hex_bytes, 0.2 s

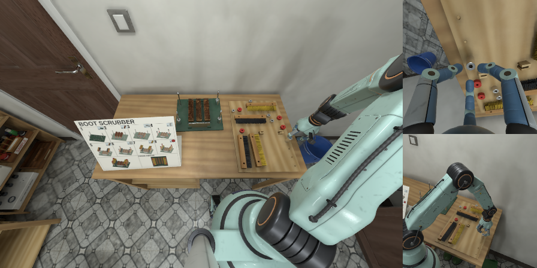R 513 655 339, 2 100 3, -72 -1 69, 34, tips 0 -25 147, 22 12 146, -22 13 146. Base. Head 0 62. Camera 741, 0 88 47, 100 0 0

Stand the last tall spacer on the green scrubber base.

80A8038B7800800800C2F800800800800800800800800800800800800800800
